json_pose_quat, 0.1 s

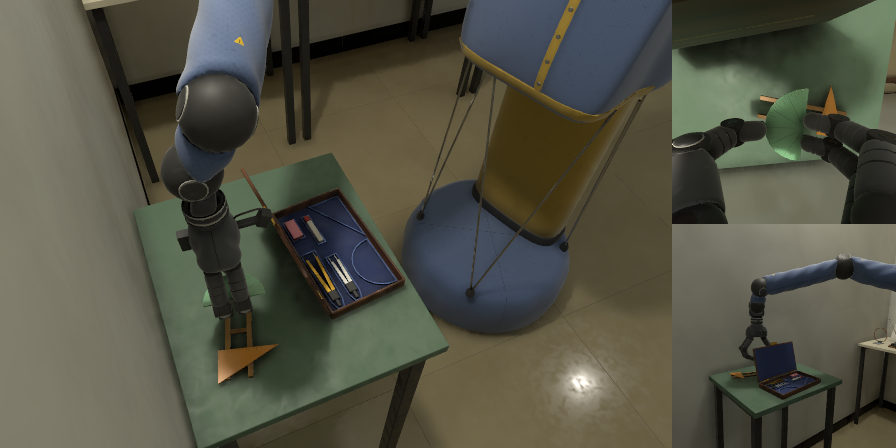R 939 14 83, -4 5 -100, 44 90 3, 41, tips 0 -32 159, 15 32 160, -15 32 160. Camera 1141 470 844, -43 -45 -78, -75 66 2
{"arm": {"position": [0.939, 0.014, 0.083], "rotation": [0.024, -0.227, -0.973, -0.021], "gripper": 0.041, "thumb": [0.000, -0.032, 0.159], "index": [0.015, 0.032, 0.160], "middle": [-0.015, 0.032, 0.160]}}

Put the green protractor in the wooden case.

{"arm": {"position": [0.938, 0.024, 0.134], "rotation": [0.026, -0.124, -0.992, -0.018], "gripper": 0.026, "thumb": [0.000, -0.029, 0.157], "index": [0.015, 0.028, 0.159], "middle": [-0.015, 0.030, 0.160]}}
